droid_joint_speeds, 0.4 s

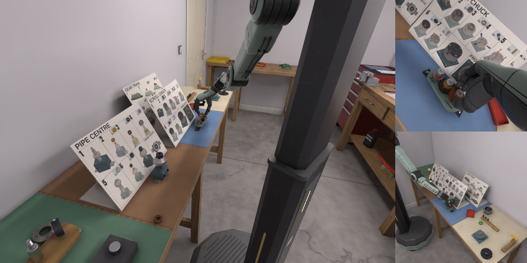R joints 40 40 39 40 -81 -96, 622 -289 75, 3 3 -100, 66 75 4, 31, tips 20 30 149, 31 80 151, 8 80 150, -13 49 80. Torso joints 838. Base. Camera -275 648 654, 62 -62 -49, -69 -72 3

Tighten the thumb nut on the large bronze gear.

[0.00, 0.00, 0.00, 0.00, 0.00, 0.00, 0.78, 0.000, -0.004, 0.001, 0.000, -0.010, -0.001, 0.000, -0.011, -0.002, 0.000, 0.000, 0.000, 0.000, 0.000, 0.000, 0.000]
